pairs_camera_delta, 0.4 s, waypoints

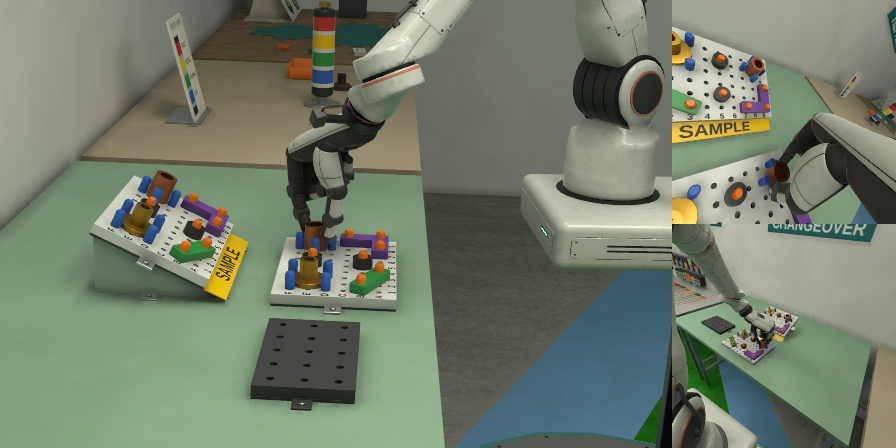R -31 1 1734, -2 95 31, -62 -26 74, 18, tips 21 38 177, 22 92 178, 9 64 89, -15 61 79, -32 59 72. Camera 591, 3 -95 -31

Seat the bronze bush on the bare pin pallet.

position x=+0 y=-7 z=-3 grip=+8 thumb thumb_x=+0 thumb_y=-5 thumb_z=+0 index index_x=+0 index_y=+6 index_z=+0 middle middle_x=+0 middle_y=+0 middle_z=+3 ring ring_x=+0 ring_y=-1 ring_z=+2 little little_x=+2 little_y=-3 little_z=+4
